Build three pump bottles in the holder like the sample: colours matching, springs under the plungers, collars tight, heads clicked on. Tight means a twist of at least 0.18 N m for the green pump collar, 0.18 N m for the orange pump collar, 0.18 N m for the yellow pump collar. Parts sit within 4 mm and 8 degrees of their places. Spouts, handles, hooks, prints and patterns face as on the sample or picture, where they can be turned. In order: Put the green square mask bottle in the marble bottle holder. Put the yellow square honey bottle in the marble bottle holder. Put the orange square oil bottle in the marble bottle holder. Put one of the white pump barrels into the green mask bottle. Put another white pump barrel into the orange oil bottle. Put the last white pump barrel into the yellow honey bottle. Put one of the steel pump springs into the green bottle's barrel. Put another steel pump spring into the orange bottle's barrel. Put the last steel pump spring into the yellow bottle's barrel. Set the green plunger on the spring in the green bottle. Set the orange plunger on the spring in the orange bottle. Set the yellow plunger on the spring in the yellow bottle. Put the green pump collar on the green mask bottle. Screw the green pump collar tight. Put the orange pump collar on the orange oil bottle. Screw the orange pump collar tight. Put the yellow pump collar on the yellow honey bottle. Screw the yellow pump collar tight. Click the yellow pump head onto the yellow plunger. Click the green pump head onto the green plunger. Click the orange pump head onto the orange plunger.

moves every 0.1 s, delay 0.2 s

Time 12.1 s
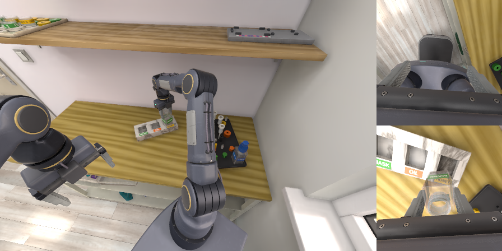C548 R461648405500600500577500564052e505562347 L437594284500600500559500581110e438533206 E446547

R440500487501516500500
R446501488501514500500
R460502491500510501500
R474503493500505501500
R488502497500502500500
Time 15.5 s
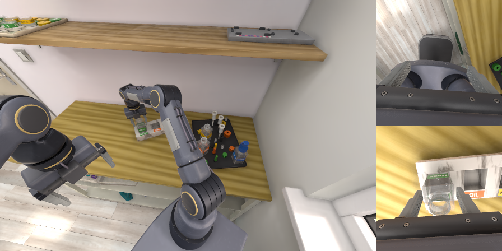C548 R426655398500600500593500537065e483573349 L437594284500600500559500581110e439533206 E446547

R527471495500498501500
R543486493500496500500
R557495492500495500500
R564499491500495500500
R568500491500496500500
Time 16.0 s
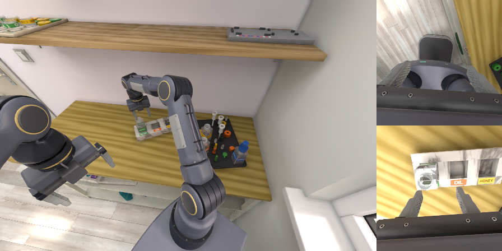C548 R440644397500600501591500542065e498560344 L437594284500600500559500581110e439533206 E446547

R566500491499496500500
R568500491499495499500
R566500491500495499500
R566500491500495500500
R567500491500495500500
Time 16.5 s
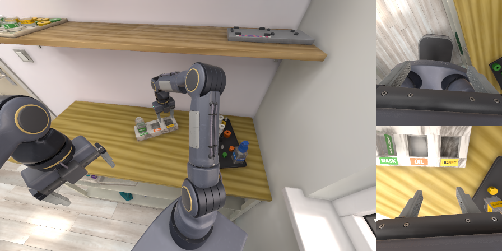C548 R480644392500600500587500550065e518549334 L437594284500600500559500581110e438533206 E446547

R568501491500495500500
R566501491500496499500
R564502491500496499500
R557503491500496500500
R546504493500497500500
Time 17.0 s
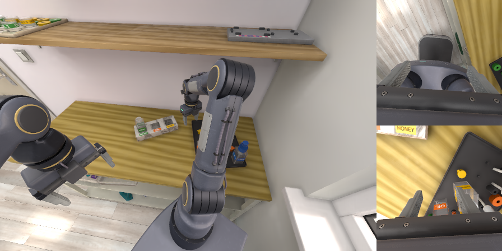C548 R512645388500600500582500557065e529544323 L437594284500600500559500581110e438533206 E446547

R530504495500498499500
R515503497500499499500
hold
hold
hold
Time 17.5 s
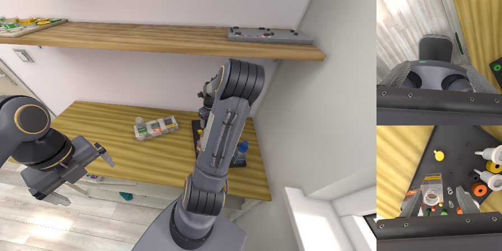C548 R530647386500600500580500560065e531543322 L437594284500600500559500581110e438533206 E446547

hold
R498501490
R496504482500501500500
R496509483
R498514489500501500500
